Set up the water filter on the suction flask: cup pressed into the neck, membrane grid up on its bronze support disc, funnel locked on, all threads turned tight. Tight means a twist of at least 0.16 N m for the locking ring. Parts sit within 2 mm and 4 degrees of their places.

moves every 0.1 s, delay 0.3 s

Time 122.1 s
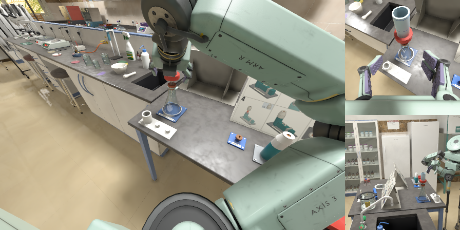C543 R500541348497571570599511494095e580535278

done
